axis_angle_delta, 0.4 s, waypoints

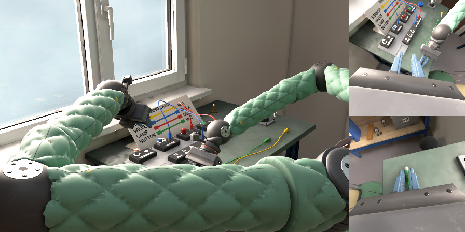R 608 173 17, -16 75 -64, 98 20 0, 13. L 694 282 234, 36 -68 -64, -89 -47 0, 24. Camera -236 844 666, 76 -55 -35, -59 -80 -2

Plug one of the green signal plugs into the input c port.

right position: 0.1 -0.1 0.6; rotation: -0.37 -0.58 0.73 0.4; gripper: 0.0
left position: 0.0 0.0 0.0
